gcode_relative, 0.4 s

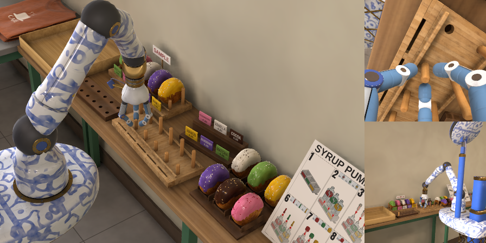R 450 136 57, 0 0 -100, 100 -6 0, 24, tips 0 -20 146, 17 10 146, -17 9 146. Base. Camera -320 -1092 1170, 49 62 -61, 80 -60 3

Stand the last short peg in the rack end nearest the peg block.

G91 G1 X-3.2 Y25.6 Z55.0 A0.0 B0.0 C0.0 S24.9
M100 (middle) -1.2 1.0 0.0
